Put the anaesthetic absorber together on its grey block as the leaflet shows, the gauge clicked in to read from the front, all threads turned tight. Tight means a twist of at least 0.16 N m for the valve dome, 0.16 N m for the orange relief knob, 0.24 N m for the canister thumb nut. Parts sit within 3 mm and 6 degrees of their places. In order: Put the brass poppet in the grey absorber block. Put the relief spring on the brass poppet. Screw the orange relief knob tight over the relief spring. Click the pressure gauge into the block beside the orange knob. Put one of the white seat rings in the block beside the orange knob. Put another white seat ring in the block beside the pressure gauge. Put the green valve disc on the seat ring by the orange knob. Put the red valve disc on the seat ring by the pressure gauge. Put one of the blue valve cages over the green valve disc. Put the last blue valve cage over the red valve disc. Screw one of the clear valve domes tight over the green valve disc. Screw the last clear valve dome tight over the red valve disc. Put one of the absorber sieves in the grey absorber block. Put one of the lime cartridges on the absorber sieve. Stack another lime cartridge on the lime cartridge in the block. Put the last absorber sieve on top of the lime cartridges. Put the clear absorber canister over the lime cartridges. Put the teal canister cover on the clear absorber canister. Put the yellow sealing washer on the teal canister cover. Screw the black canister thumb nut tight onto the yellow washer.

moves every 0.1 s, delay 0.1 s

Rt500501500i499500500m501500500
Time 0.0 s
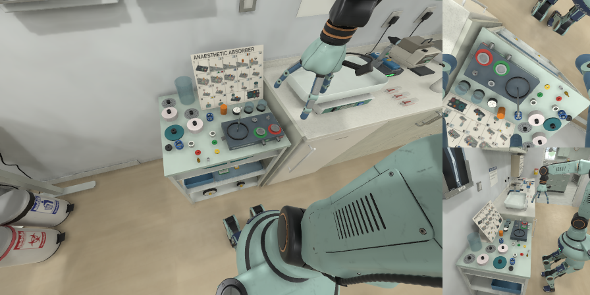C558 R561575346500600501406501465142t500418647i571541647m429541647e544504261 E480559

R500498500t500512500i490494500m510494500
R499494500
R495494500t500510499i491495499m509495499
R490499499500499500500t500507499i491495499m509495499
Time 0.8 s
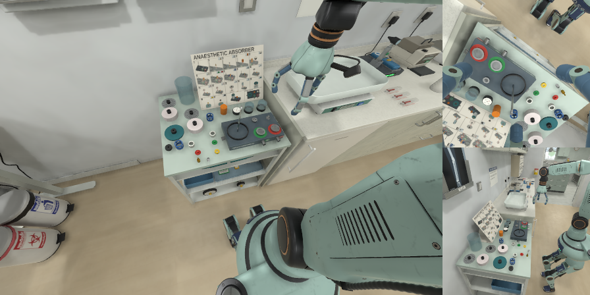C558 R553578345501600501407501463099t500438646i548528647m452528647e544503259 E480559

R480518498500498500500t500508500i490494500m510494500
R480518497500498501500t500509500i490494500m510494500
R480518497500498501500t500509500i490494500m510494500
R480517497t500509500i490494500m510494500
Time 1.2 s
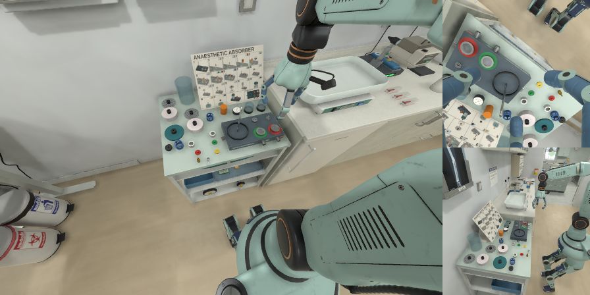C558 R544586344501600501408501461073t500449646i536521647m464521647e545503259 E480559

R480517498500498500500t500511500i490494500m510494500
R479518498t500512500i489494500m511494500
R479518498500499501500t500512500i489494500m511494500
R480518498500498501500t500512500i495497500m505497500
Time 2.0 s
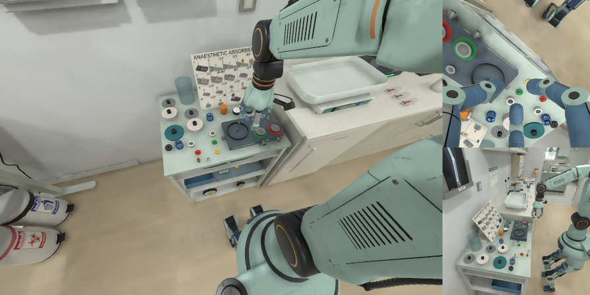C558 R526602342501600500410501456024t500477646i516510646m484510646e545504265 E480559

R480517498t500508497i490494495m510494495
R480517497500498500500t500516493i483490490m517490490
R480518497t500498501i505503502m495503502
R480518498500499501500
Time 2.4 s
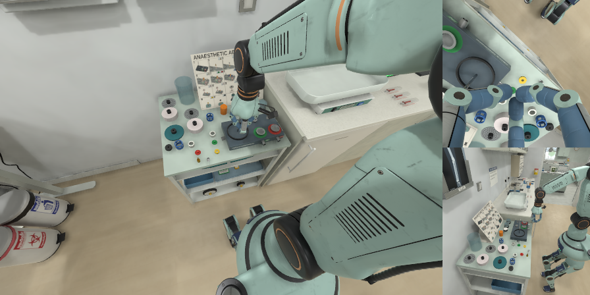C558 R517610341501600500411501454002t500488642i507503641m493503641e544505270 E480559

R480518498500498501500
R480518498
R480517498500498500500
R480518497
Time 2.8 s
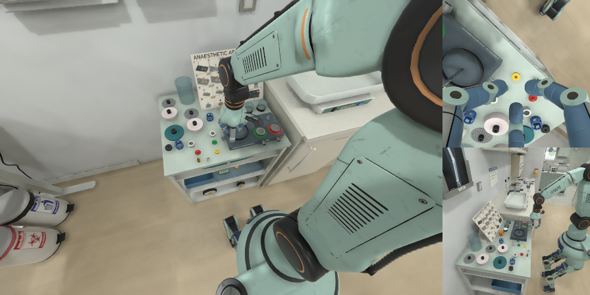C558 R508618340501600500413501451026t500478646i518510646m482510646e540507276 E480559

R480518497500498501500
R480518498
R479518498500498501500
R479517498
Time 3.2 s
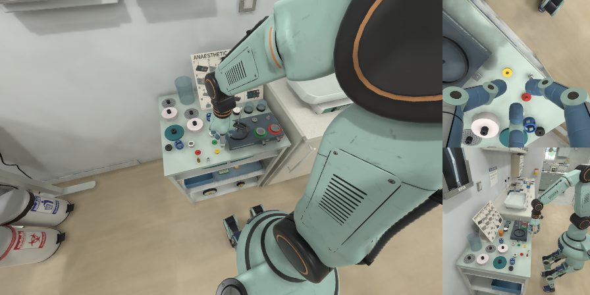C558 R499626339500600500414500449026t500478646i518510646m482510646e535509282 E480559

R480518498500498500500
R480518497
R480518498501499501500
R480517498501498501500
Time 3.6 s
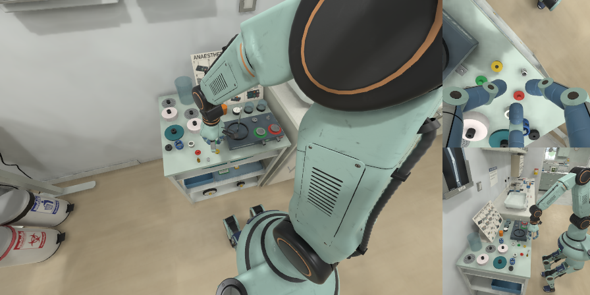C558 R490634338500600500415500447026t500478646i518510646m482510646e529512288 E480559

R480517498500498500500
R480518498500498500500
R480518498
R480518497500499501500
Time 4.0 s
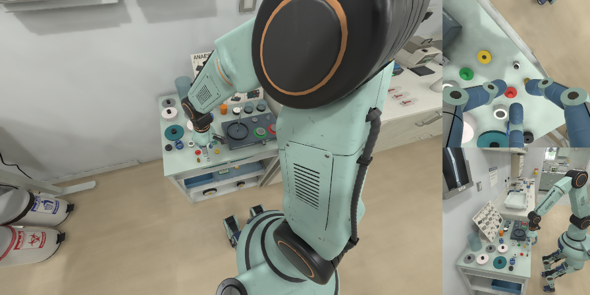C558 R481642337501600500417501445026t500478646i518510646m482510646e522517293 E480559

R481518497500498501500
R483517498
R486516499500499500500
R491516499
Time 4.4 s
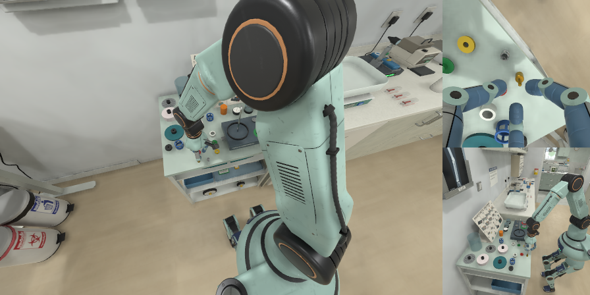C558 R473649336501600500418500443026t500478646i518510646m482510646e515522297 E480559

R495513499
R498510500
R499506500
R500503500
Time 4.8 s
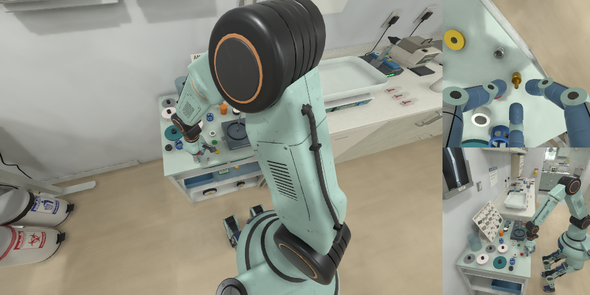C558 R472654336500600500418500443026t500478646i518510646m482510646e512524299 E480559

hold
hold
R500500500
R499505500
R498512500
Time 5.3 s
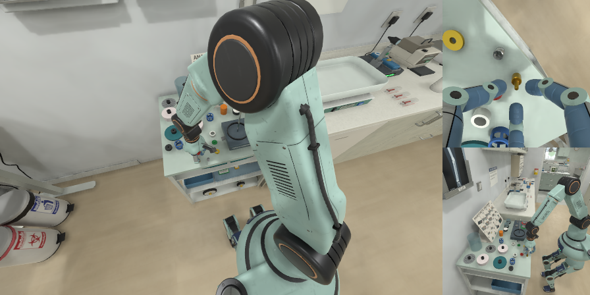C558 R472655336500600500418500443026t500478646i518510646m482510646e512525299 E480559

R498515501
R500516500
R500515500t500503499i496498498m504498498
R500513500t500503500i498499500m502499500
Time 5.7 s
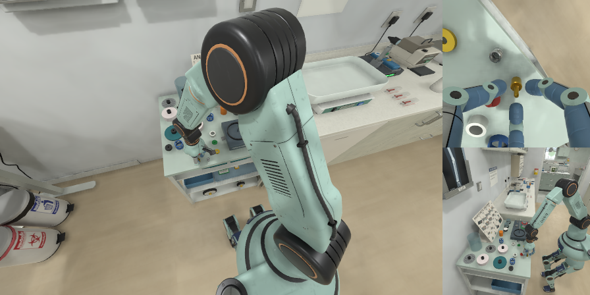C558 R471661336500600500418500443026t500478646i518510646m482510646e509529302 E480559

R500507500t500502500i497498499m503498499
Rt500504498i493496497m507496497
Rt500501500i499499500m501499500
Rt500503499i497498499m503498499
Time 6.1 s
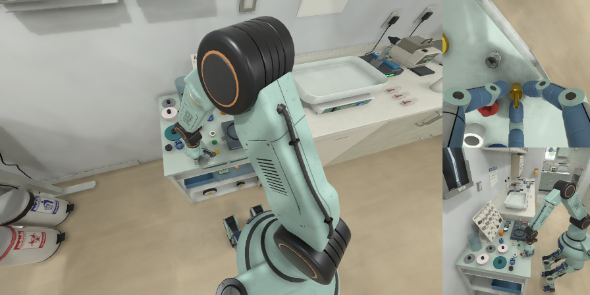C558 R471664336500600500418500443015t500483645i513507644m487507644e508530303 E480559

Rt500501501i500500502m500500502
Rt500502501i499500502m501500502
Ri499499502m501499502
Rt500498501i496498501m504498501
Rt500499500i499500499m501500499
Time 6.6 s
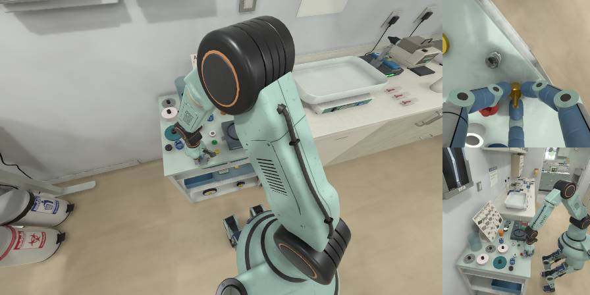C558 R471664336500600500418500443014t500484646i512507647m488507647e508530303 E480559

Rt500504499i495498497m505498497
Rt500508497i491495495m509495495
Rt500509496i489494494m511494494
hold
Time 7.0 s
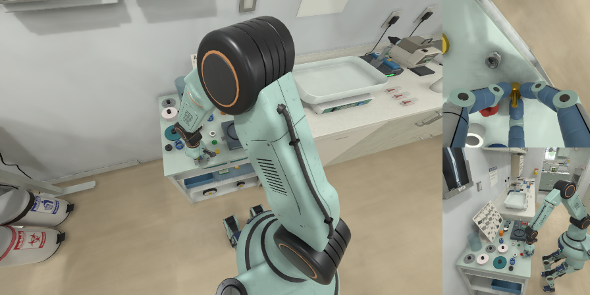C558 R471664336500600500418500443011t500485646i511507646m489507646e508530303 E480559

Ri490494494
hold
hold
R503488501
R510477502
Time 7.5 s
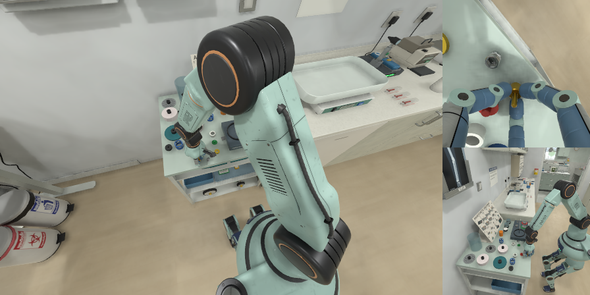C558 R472662336500600500418500443011t500485646i511507646m489507646e509529302 E480559

R528475506
R546480510
R555483512500500499500
R556484512
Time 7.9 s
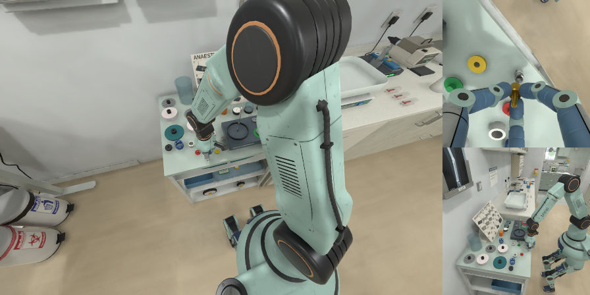C558 R489652340500600500418500443011t500485646i511507646m489507646e521520299 E480559

R556485511500500498500
R557485512
R556485515
R556486518501500498500
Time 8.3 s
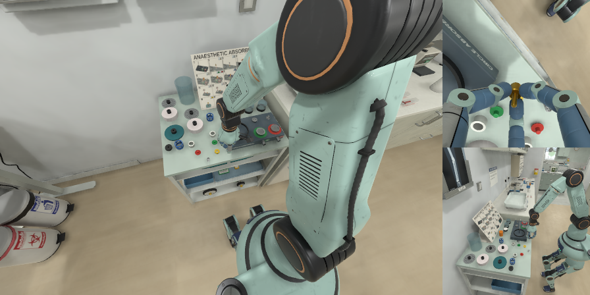C558 R514646345501600500418501443011t500485646i511506646m489507646e533515295 E480559

R555488523
R552489529500499498500
R545493537500499497500
R538496546
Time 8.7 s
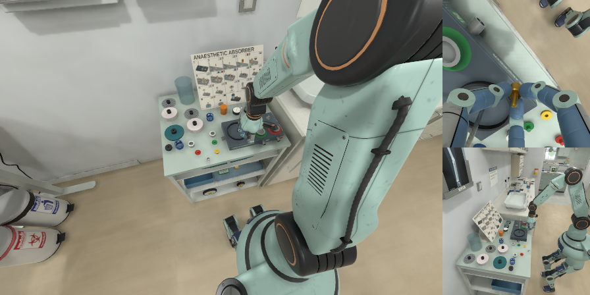C558 R537641358503600501418503442011t500485646i511506646m489507646e541515298 E480559

R527501554
R516505558501500498500
R509508560
R505510556
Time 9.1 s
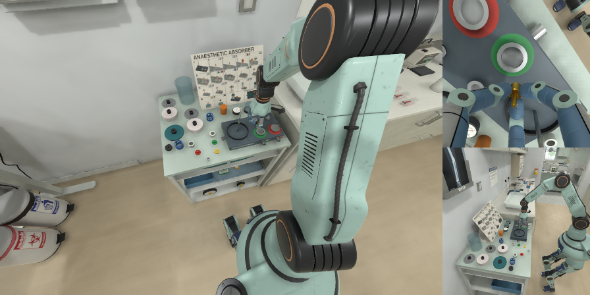C558 R545642382505600501419505442011t500485646i511506646m489507646e543526314 E480559

R503515541
R501519523
R500513510
hold
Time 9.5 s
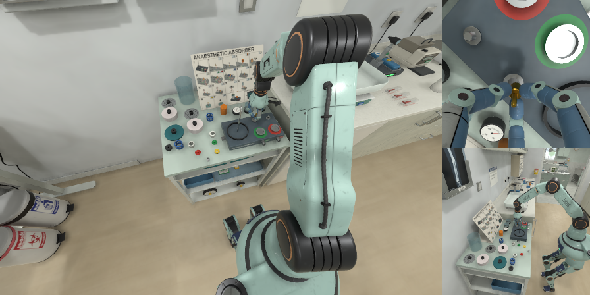C558 R546649394505600501419505442011t500485646i511506646m489507646e544535323 E480559

hold
hold
R500503501501500499500
R500507501501500498500
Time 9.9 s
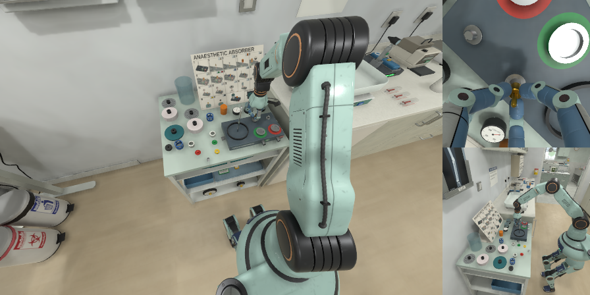C558 R546649395506600502419506442011t500485646i511506646m489507646e543535323 E480559

R500510500
R500510500
R500506500
R500502500
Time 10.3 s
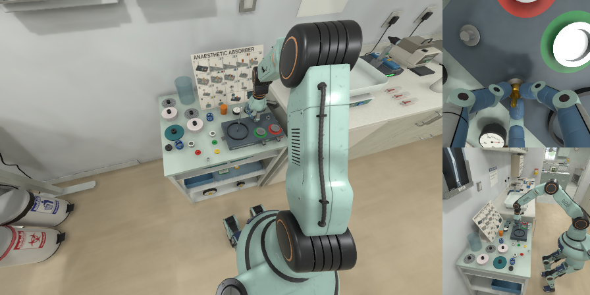C558 R546653395507600502419507442011t500485646i511506646m489507646e543537325 E480559

Rt500508496i490495495m509494495
hold
Rt500506497i493496496m507496496
Rt500502499i497499499m502498499
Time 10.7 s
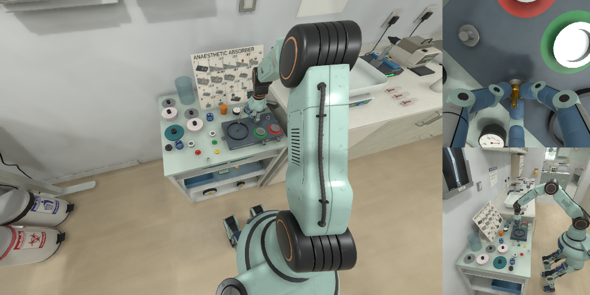C558 R546653395507600502419507442011t500485646i511507646m489507646e543537325 E480559

Rt500499500i501500500m499501500
Rt500497500i503501500m497502500
Rt500496500i503502500m497502500
hold
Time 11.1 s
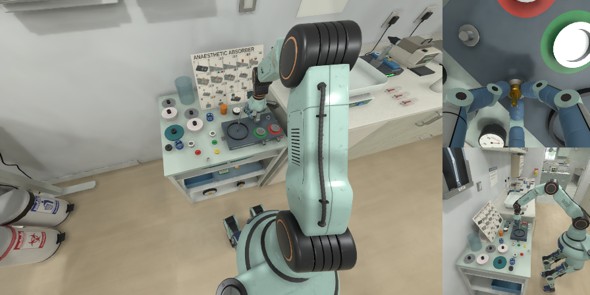C558 R546653395507600502419507442017t500482646i514508646m487508646e543537325 E480559

Rt500499500i502502500m497501500
Ri502501500
R500498500t500498500i504502500m496502500
R500488500
R500478497t500499500i502501500
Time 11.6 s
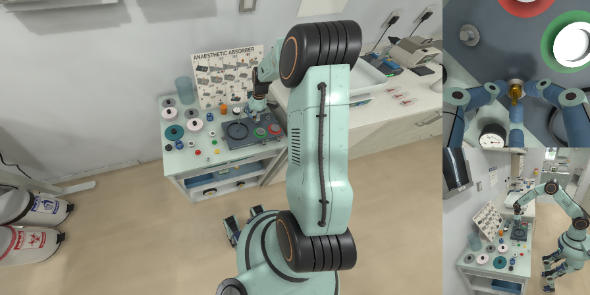C558 R546651395507600502419507442025t500479646i517510646m483510646e543536324 E480559

R500475484
R499479469
R496489456499500501500
R492499448
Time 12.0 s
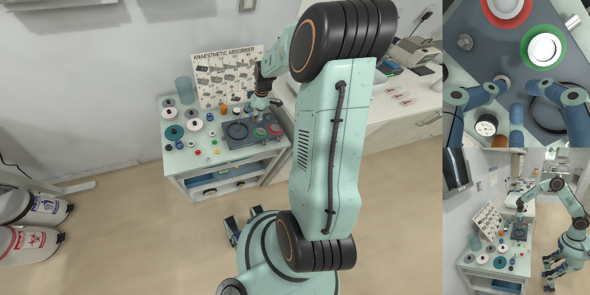C558 R546642382507600502419507442026t500479646i518511646m482511646e543525313 E480559

R486504447499500501500
R480505449499500501500
R473505452499501502500
R467506457
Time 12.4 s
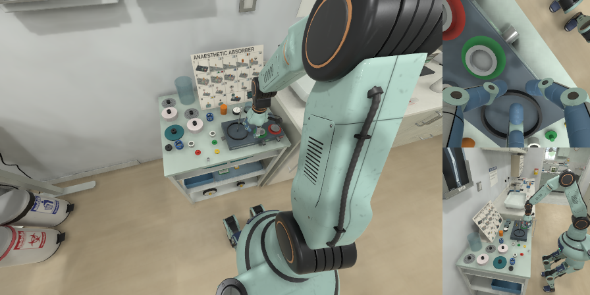C558 R537644360505600502418505443026t500479646i518511646m482511646e540517301 E480559

R460506464498500501500
R455505471
R451505478499500502500
R448505483
